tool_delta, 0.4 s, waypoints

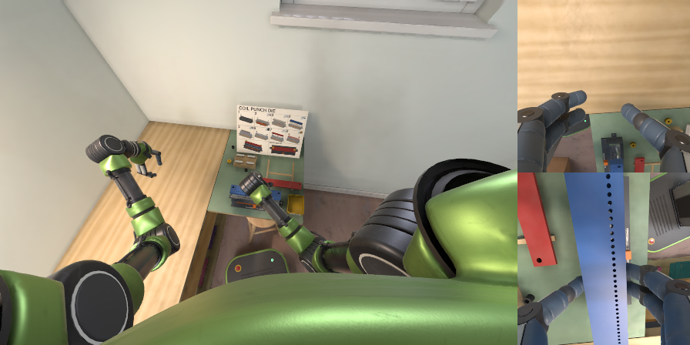R -16 832 361, 0 100 -2, -15 -2 -99, 39, tips 0 -27 144, 12 29 146, -12 29 146. L -465 665 404, 0 100 0, 31 0 95, 40, tips 0 29 145, 12 -28 147, -12 -29 146. Base. Head -12 60. Camera 951, 0 87 50, 100 0 0

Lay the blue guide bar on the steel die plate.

R500500506500501500485t500528488i500475492m500475492 L500500500500500500499i500500500m500500500 B500500500
